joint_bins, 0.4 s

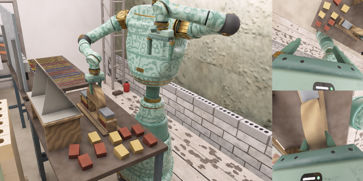R joints 55 42 -82 110 89 -100 24, 368 -171 190, 0 1 -100, -97 26 0, 44. L joints 117 65 -92 130 153 -122 108, 317 263 504, 0 0 -100, 0 -100 0, 110. Torso joints 473. Base. Camera 1200 895 800, -69 -60 -41, -67 75 2

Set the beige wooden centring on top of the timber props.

125 126 128 124 123 132 124 83 128 128 128 128 128 128 128 255 128 128 128 128
